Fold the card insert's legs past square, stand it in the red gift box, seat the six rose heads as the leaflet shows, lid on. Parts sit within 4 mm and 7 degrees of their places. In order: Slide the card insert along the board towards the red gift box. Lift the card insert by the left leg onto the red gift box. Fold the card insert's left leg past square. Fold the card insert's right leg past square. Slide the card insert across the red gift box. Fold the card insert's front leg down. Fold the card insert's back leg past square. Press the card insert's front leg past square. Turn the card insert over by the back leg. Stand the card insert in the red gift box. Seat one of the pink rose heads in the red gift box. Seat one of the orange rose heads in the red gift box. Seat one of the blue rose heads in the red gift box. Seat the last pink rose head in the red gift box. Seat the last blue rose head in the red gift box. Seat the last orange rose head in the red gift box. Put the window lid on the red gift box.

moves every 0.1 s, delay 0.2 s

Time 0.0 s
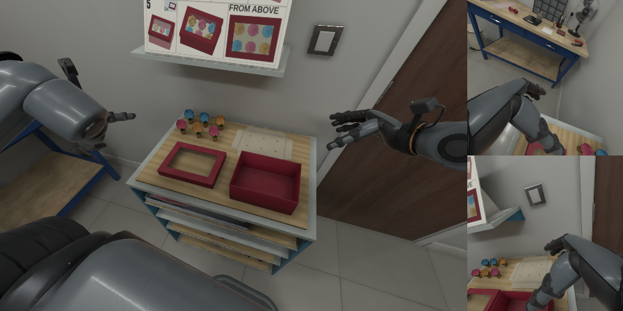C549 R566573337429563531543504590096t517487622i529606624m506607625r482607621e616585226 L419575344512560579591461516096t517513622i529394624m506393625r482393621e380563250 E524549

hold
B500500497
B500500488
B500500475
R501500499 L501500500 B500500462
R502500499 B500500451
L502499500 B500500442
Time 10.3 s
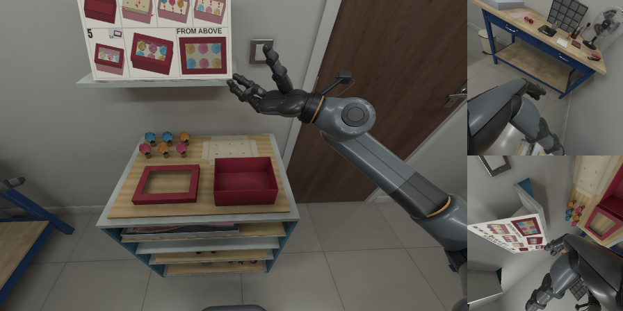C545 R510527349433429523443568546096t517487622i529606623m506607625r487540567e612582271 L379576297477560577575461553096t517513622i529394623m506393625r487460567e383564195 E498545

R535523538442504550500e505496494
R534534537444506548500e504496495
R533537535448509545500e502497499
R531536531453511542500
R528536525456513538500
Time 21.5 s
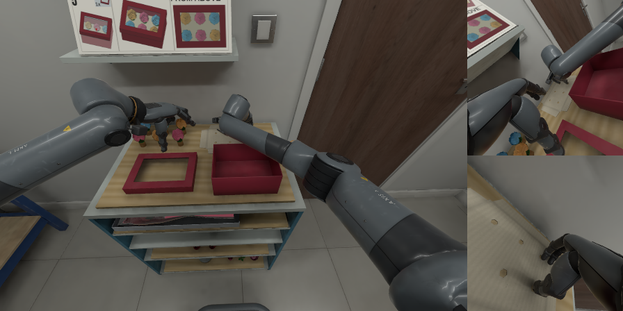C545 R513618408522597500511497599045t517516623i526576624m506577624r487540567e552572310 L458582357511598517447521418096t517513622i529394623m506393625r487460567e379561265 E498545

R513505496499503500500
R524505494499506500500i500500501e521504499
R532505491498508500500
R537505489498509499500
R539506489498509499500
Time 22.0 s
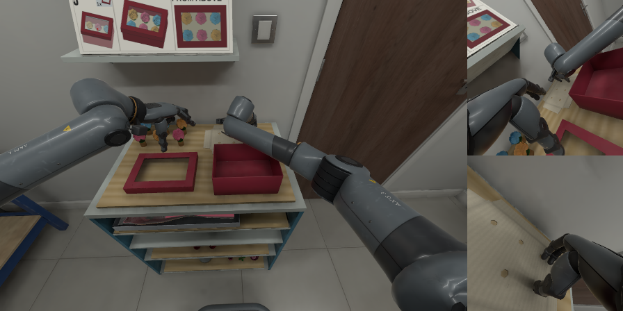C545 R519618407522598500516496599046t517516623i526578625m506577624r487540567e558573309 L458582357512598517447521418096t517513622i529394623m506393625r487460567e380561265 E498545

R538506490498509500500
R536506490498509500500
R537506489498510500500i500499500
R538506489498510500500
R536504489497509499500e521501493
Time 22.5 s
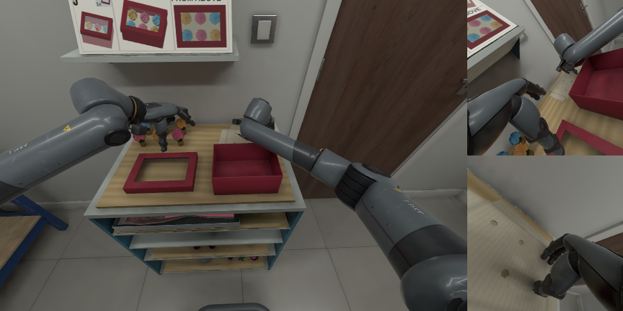C544 R536618401522598497530496595046t517516623i526578625m506577624r487540567e571576306 L458582357512598517447521418096t517513622i529394623m506393625r487460567e380561265 E498545

R532503490497508499500i500499500
R522503494498506500500
R510502497
Rt499501500
R501502499
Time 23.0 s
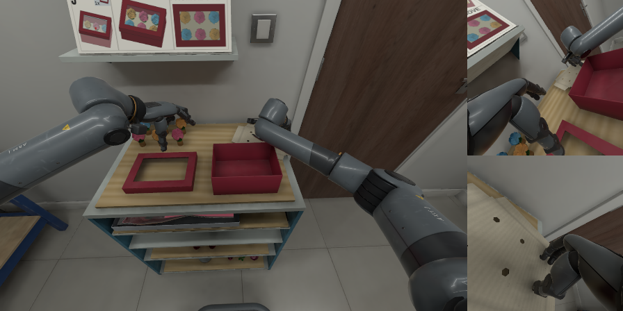C545 R550618397521598493542497591046t518515623i526577625m506577624r487540567e581577302 L458581357511598517447521418096t517513622i529394623m506393625r487460567e379561265 E498545

R500502500 L500500500
Ri500501499
R501501500t499503500i500497499m500498500 L500501500t500497501i500502501m500503500
R502498499t500505500i500495500m500496500 L502503497503503498500t500492502i499508501m500508500
R502494499501499500500i500496500m500496500 L503505493506505495500t500488502i499511501m500512500
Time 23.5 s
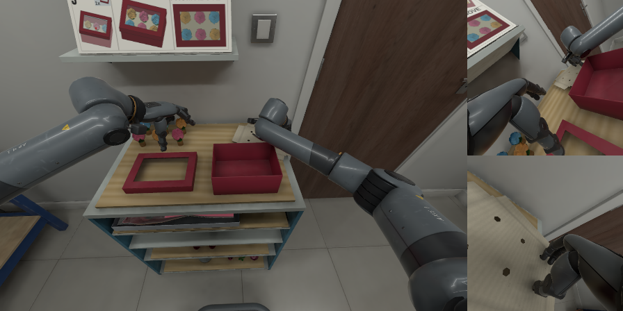C545 R550618397521598492542498591045t517516623i526577624m506577624r487540567e581577302 L457581357511598517447521418096t517513622i529394623m506393625r487460567e379561265 E498545

R501489498505494501500t500504500i500497500m500496500 L502506491508505494500t500490501i499511500m500512500
R501486497510489502500t500504500i500496500m500496500 L501506491508506494500t500489500i499511500m500512500
R503488496512486503500m500496500 L502506491507506495500t500490500i499512500m500512500
R505492495512486503500t500499500i500501500m500500501 L503506491507506495500t500490500i499512500m500512500
R506494493512486503500t501515497i500494499m500493498r500500499 L502507492507506494500t500489500i499510500m500511500
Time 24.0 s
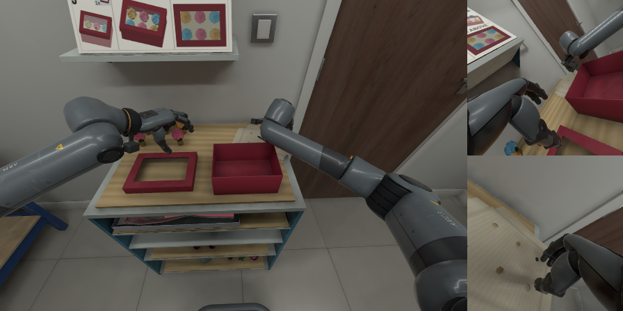C545 R551613396519598504532490594033t517522623i526571624m506571624r487540567e587578299 L459584354522594527442535426072t517498624i528410625m506409625r487460567e377563257 E498545

R507496491513486503500t500501500i500499500m500499500r500500501 L501508492507506494500t500491500i500505500m500505500e496501482
R509498489513486503500t501509499i500496500m500495499r500500499 L502506492507505494500t500498500i500503500m500503500e497499485
R511500489512486503500t499495501i500502501m500502501r500500501 L503506492507505494500t500498500
R511501488512486503500 L502507492507506494500i500502500m500502500
R511501488512485503500 L502508492507506494500t500490499i500505500m500506499r500500498
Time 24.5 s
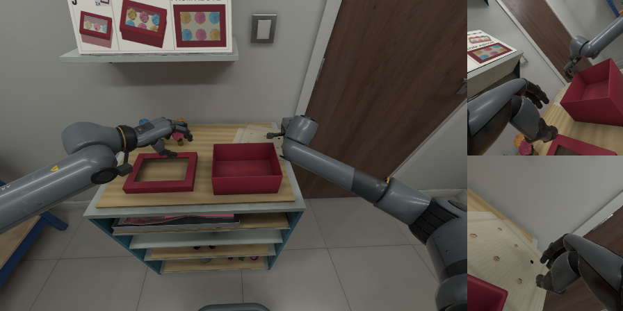C545 R554611393510595531508468595022t517529623i525568624m506567624r487540566e603580285 L461587350535586536440550438049t517487624i526421625m506421625r487460567e375564248 E498545

R511501488512485503500 L502507492507506494500t500500499i500501500m500501500r500499500
R511501489512486504500 L502507492507506495500t500500499i500499500m500499500r500500501e498492494
R512502489512486504500 L502507493507505495500t500503500r500500501e502518490
R512502489513486503500 L502507493507505494500e508544486
R511502489513486503500 L501508492507506494500e514554483
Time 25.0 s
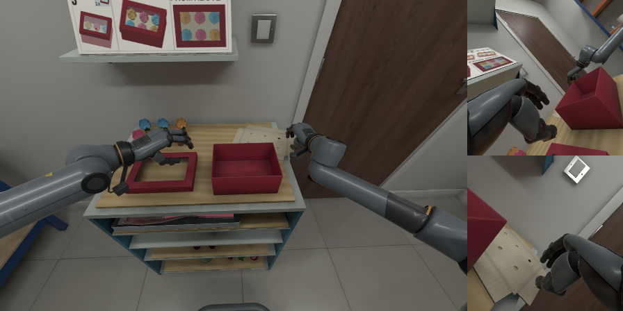C545 R559611387494586551486448584028t516525623i526569625m506569624r487540567e615581268 L462591346548577542440564453044t517484623i526423625m506423624r487460567e373559243 E498545

R511503489512486503500 L501508492507506495500e519553484
R512504490512486503500 L501507492507506495500e521547486
R512506492512486503500 L502507492507506495500
R510508493512486504500 L502507492508506494500
R508508494513486504500 L502508493507506494500
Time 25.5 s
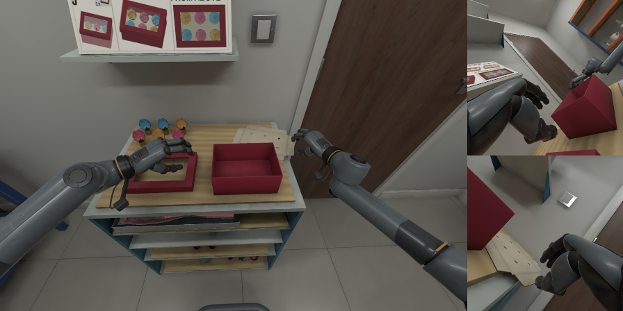C545 R564611382475571565469430564028t516525623i526569625m506569624r487540567e614591253 L464594341561565546443576468045t517484623i526422625m506422624r487460567e381584234 E498545

R506510496513486503500 L501508493507506494500
R504512498512485503500 L502508493507506495500
R502513499512485503500 L503508493507506495500
R502515500512486503500 L502507493507506494500
R501516500512486503500 L502507493507506494500
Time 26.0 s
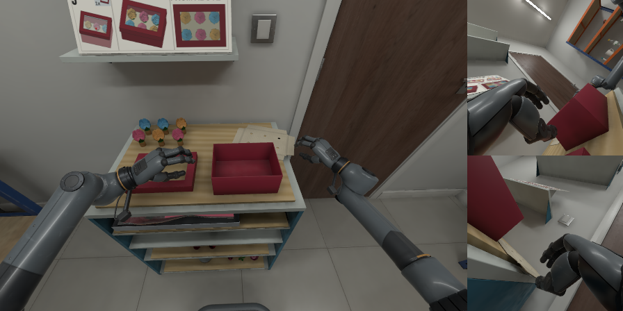C545 R567616379453554570459416536028t516525623i526569625m506569624r487540567e605602251 L465597337572551547449585486045t517484623i526422625m506422624r487460567e394601230 E498545

R501514500511486503500 L502507493506505495500
R500508500507491502500 L502504496504504497500
hold
hold
R500499500 L500500499
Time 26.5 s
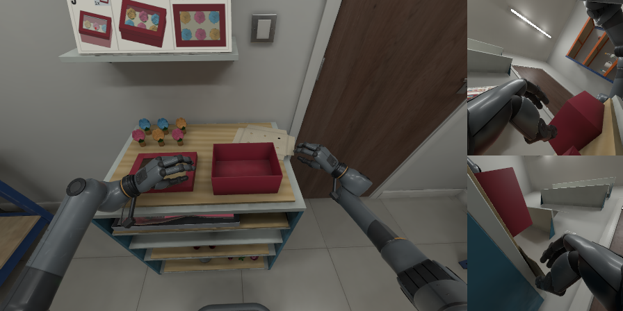C545 R567622379436538567458410512028t516525623i526569625m506569624r487540567e598603263 L467599334580539545456590499045t517484623i526422625m506422624r487460567e402609228 E498545

R499500501t500503500i500497500m500498500
R493499507t500505500i499494500m500495500
R486497512
R485497512t500504500i499494500m500495500
R489499510t500503500i499494500m500495500
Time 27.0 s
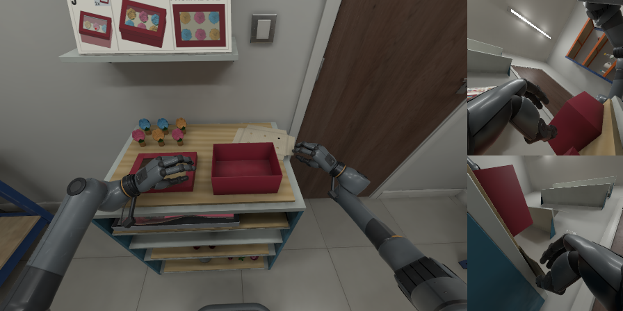C545 R565621381436538567458410512021t517528623i525566625m506566624r487540567e597603265 L467599334580540545456590499045t517484623i526422625m506422624r487460567e402609229 E498545

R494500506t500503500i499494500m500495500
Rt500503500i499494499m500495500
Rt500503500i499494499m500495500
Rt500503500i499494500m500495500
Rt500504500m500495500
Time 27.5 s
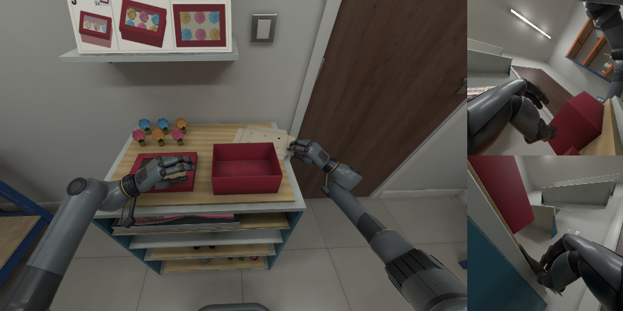C545 R561621385436539567458410512010t517532623i524558625m506559625r487540567e595603269 L467599334580540545456590499045t517484623i526422625m506422624r487460567e402609229 E498545

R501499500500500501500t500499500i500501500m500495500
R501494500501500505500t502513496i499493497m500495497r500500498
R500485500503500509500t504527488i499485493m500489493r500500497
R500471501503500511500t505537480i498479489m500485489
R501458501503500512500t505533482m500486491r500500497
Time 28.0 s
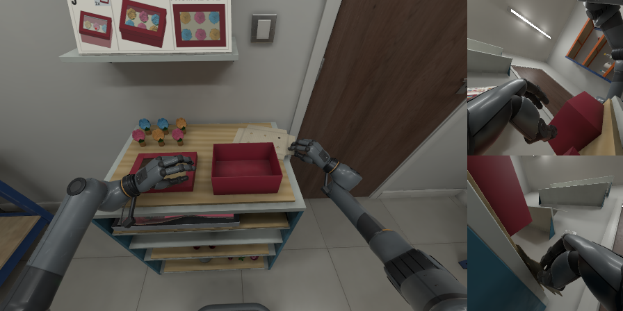C545 R561619385435535567463408511000t517537623i524554625m506551623r487540566e594603269 L467599334580540545456590499045t517484623i526422625m506422624r487460567e402609229 E498545

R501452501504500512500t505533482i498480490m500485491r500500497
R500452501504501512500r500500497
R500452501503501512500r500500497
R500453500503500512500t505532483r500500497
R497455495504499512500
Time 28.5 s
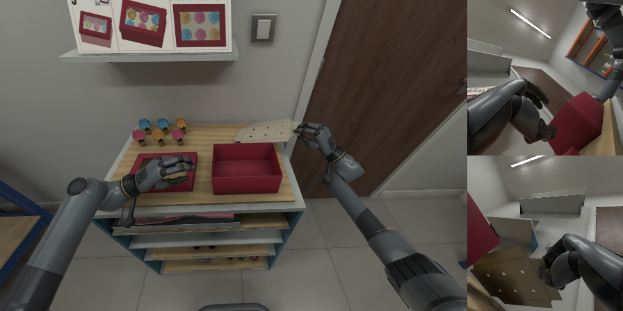C545 R561598385430517569481402506000t517540622i524552624m506551623r487540562e594604267 L467599334580540545456590499045t517484623i526422625m506422624r487460567e402609229 E498545

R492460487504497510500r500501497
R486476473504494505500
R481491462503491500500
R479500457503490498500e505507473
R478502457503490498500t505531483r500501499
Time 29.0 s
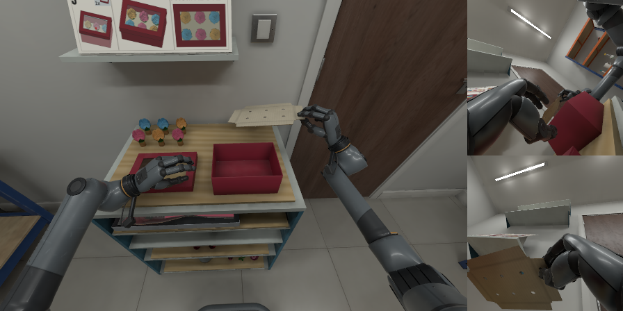C545 R557576377424501564498400499000t517540622i524552624m506551623r487541558e595606263 L467599334580540545456590499045t517484623i526422625m506422624r487460567e403609229 E498545

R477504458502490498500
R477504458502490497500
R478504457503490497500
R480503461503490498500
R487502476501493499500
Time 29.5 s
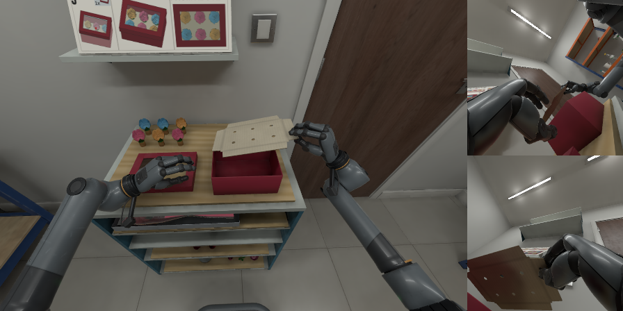C545 R545578353414503551494400494000t517540622i524552624m506551623r487542557e598608249 L467599334580540545456590499045t517484623i526422625m506422624r487460567e403609229 E498545

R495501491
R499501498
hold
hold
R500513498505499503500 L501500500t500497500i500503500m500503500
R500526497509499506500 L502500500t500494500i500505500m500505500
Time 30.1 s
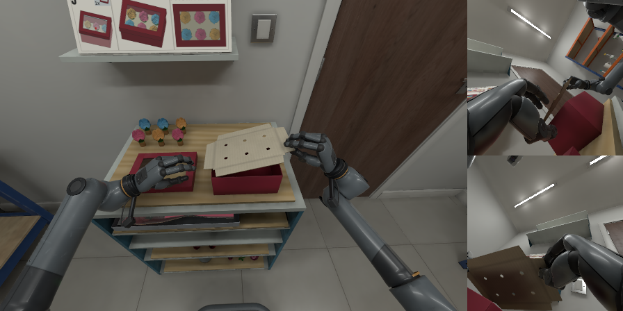C545 R540578344410503544493401492000t517540622i524552624m506551623r487542557e599608243 L467599334580540545456590499045t517484623i526422625m506422624r487460567e402609229 E498545

R501527499502500504500 L503499501
R502520500494500501500 L503499501t500496500i500505500m500505500
R502517499489499499500 L504499500t500501500i500501500m500501500
R502518499489499498500 L504499499t500491498i500505499m500505499r500500499
R501518500493500495500 L503499500t500499500i500502500m500502500r500501500
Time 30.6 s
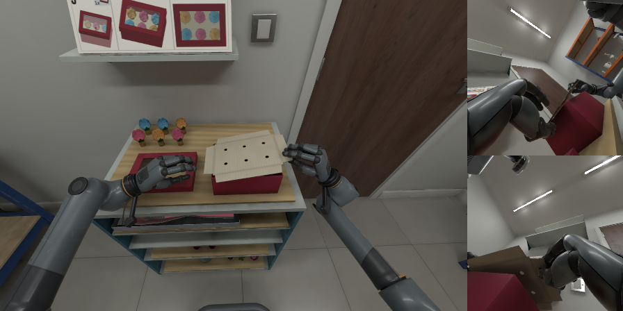C545 R540588343410497543498401490000t517540622i524552624m506551623r487542557e595611242 L468599334580540545456590499035t517479623i526427625m506427624r487460567e403609229 E498545

R501518500498500493500 L502499501t500495499i500503499m500503499r500500499
R501511500500500491500 L503499501t501486497i499508499m500507498r500500498e497498501
R500504500500500491500 Lt500498500i500501500m500501500r500499500
R500501500500500494500 L501500500t500504501i500497501m500498501r500500501
R500500500500500497500 L501500500
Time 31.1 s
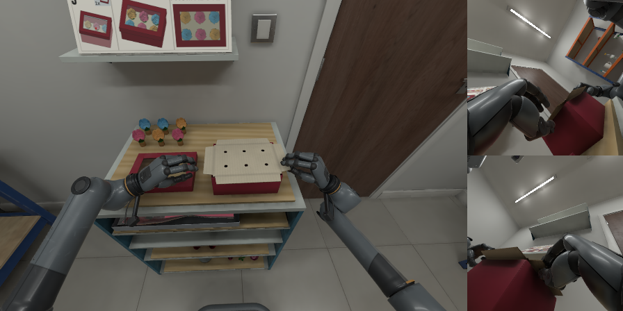C545 R541597343410510543489401500000t516540622i524552624m506551623r487542557e599609241 L470599335580540545456590499024t517472622i525432624m506432623r487460566e402609230 E498545

hold
hold
hold
L514500504500498500500t500496500i500505500m500504500
L527500508500497500500
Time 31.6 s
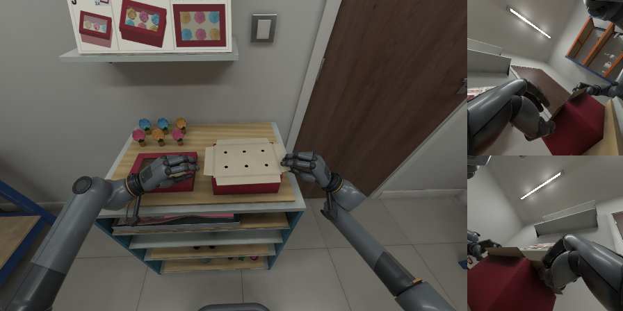C545 R541597343411515543483401499000t516540622i524552624m506551623r487542557e601607241 L470599335580540545456590499029t517476623i526430625m506430624r487460567e402609230 E498545

L527499510t500496500i499506500m500505500
L519499509t500496500i499506500m500505500
L509500506i499506500m500505500
R500500500500500499500 L503500502t500497500i499506500m500505500
R500498500500500492500 Lt500497500i499506499m500505500
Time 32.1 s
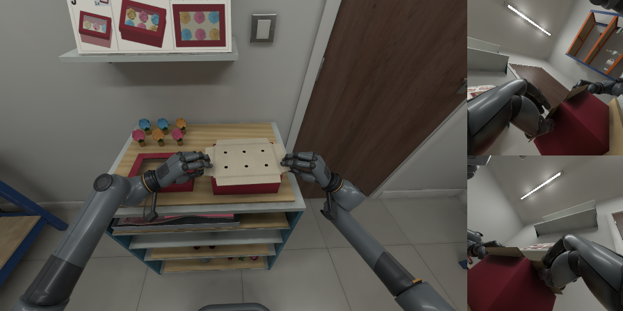C545 R541597343411515543483401499000t516540622i524552624m506551623r487542557e601607241 L481599339579540547456590498018t517471623i525437625m506436624r487460567e404610235 E498545

R500495500501500485500 Lt500497500i499506499m500505500
R500494500501500482500 Lt500496500i499506500m500505500
R499495500501500481500 L500500500499500501500t500496500m500505500
R499495500501500481500 L500497500499500507500t500496500i500504500m500505500
R499495500501500481500 L502494500499500514500t500499500i500502499m500500499e471477510
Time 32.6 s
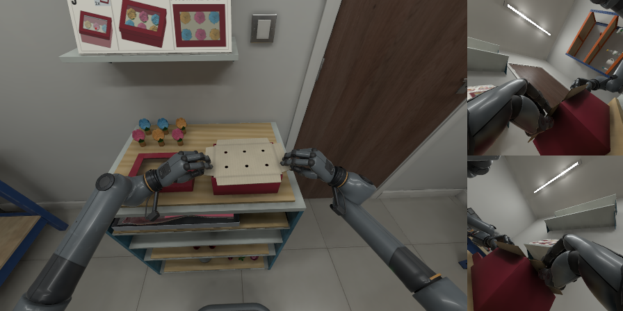C545 R541596344416533543463407498000t516539622i524552624m506551623r487542557e607602241 L481599339579540547456590498006t517467623i524446625m506444625r487460567e405610235 E498545

R498495500501500481500 L503493500499500518500t501486495i499509496m500505496r500500499e464468515
R498495500501500481500 L503494500499500518500t503471487i499516493m500511493r500500497e466465517
R498495500501500481500 L503494500499500518500t505462480i498521490m500516491
R498495499500500482500 L503494500499500518500t505466481i498521489r500500497
R498496500500500482500 L503494500499500519500t505467482i498522489m500515492r500500497
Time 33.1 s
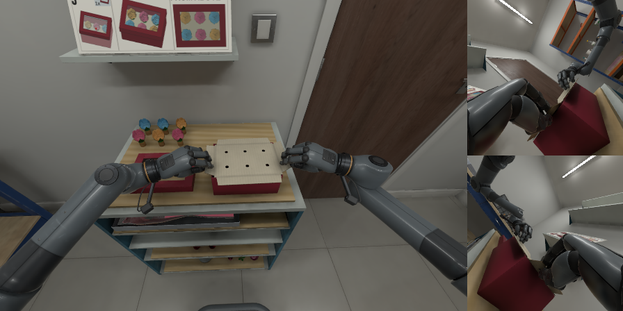C545 R540595344432559544433426496000t516539622i524552624m506551623r487542557e618588244 L482597339565560546434575496000t517462622i524447625m506449622r487460565e391598241 E498545

R497496500501500482500 L503495499499500519500r500500497
R497496500501500483500 L503496499499500518500m500515491r500500497
R497496500501500484500 L504496500499500518500r500500497
R497497500501500485500e505471511 L504496500499500519500
R497498500500500485500 L504497500499500519500r500499498
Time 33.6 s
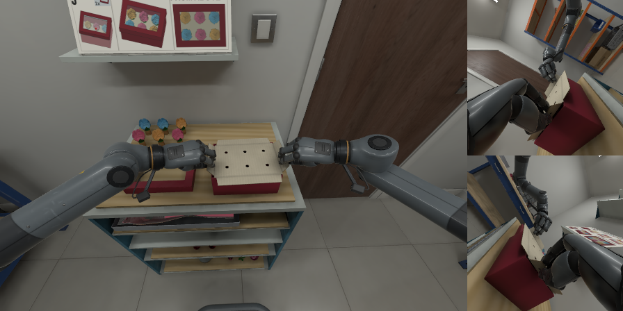C545 R539594343454577545413451495000t517539622i524552624m506551623r487542557e625570250 L483595339542579545413549495000t517461622i524448625m506449622r487460560e381579253 E498545

R497497500500500485500 L504497500499500519500
R498497500501500485500 L504497500498500518500
R497498500501500485500t505531484i498479489m500484490r500501500 L504498500498499518500r500499499
R498498500501500486500 L504499500499499517500
R499499500500500491500 L502499500499500512500
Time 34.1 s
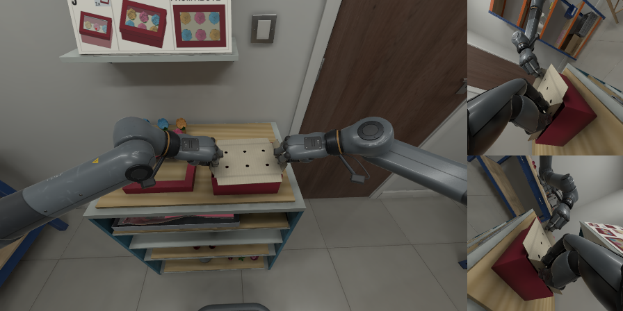C545 R538593343477585547403477494000t517539622i524552624m506551623r487542557e626555256 L484594339513589543402517495000t517461622i524447625m506449622r487459558e383572266 E498545

R501499500500500496500 L500499500
R501500500 L499500500
hold
hold
hold
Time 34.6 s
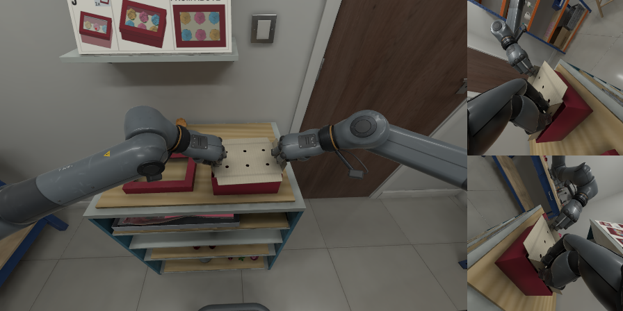C545 R537593343486587548401487494000t517539622i524552624m506551623r486543557e625550260 L485593339502590543400504495000t517461622i524447625m506449622r487458557e386569274 E498545

R498500500t502517493i499489495m500492495 L499501501
R495500499499500502500t500501500i500499500m500499500 L500501500t506468483m500516490r500499499
R493499499499500508500t500499500i500501500m500501500 L501501500500500500500
R492498499499500514500t500499499i500502500m500502500 L502501500
R492497499499500516500t500500499i500503500m500503500 L503501500500500499500
R491497499499500517500t501500499i500504500m500504500
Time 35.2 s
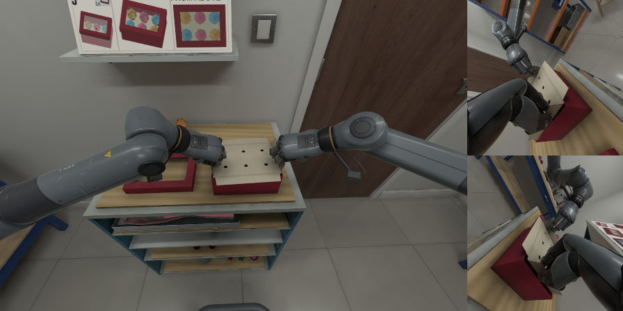C545 R535592343480586547402480495000t516535623i524552624m506551623r486543557e626552260 L485594339501590543400504494000t517461622i524449624m506450622r486457556e387570274 E498545

R489498499500500516500t501495500i501511500m500511501r500499504 L502500500
R488499499500500514500t502492500i501513500m500514501r500498506
R488499499500500509500t502493500r500497507
R489500499t503496500m500506501r500498506
R490503499500500498500t503500500
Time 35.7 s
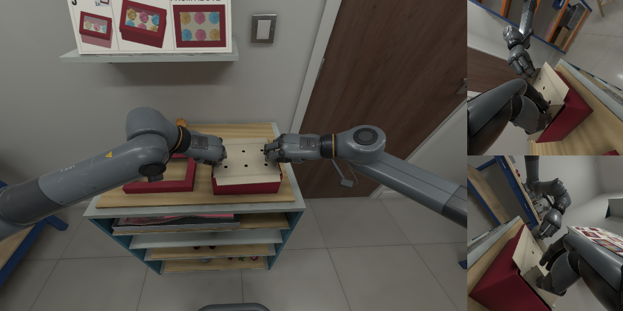C545 R530591343459579546410456495021t515525624i525562624m506562624r487542560e625565256 L485594339502590543400505494000t517461622i524449624m506450622r486457556e387570274 E498545

R491507499500500495500t503504500r500500503
R493510500500499493500t503507499
R496510500499499492500t504508499
R498508500t504507499
Rt505506500
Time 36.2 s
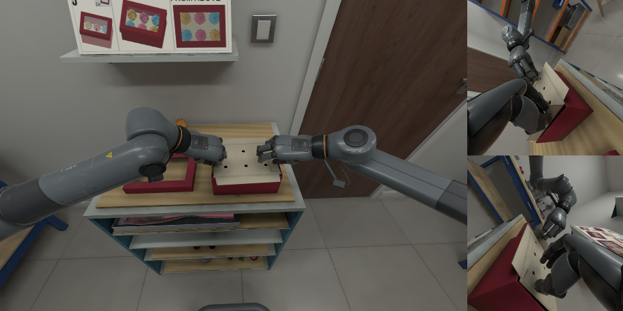C544 R526592343464581547408462495031t515520623i525567624m506568624r487540567e624563260 L485594339502590543400504494000t517461622i524449624m506450622r486457556e387570274 E498545

R498506499
Rt506506500 Lt507467483m500516489
R498504499499499500500t506506500
R500499500500499496500
R503493500500500492500t506505501
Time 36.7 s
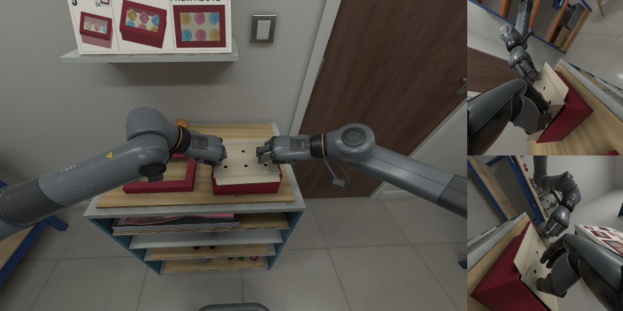C544 R527593343467582547406465495028t515523623i525567624m506568624r487540567e624560261 L485594339502590543400504494000t517461622i524449624m506450622r486457556e387570274 E498545

R509492501500500490500
R514496500500500489500t502500501
R517504500500500488500t500499500
R517510501500500489500t498497500
R511508502500500494500t496497500
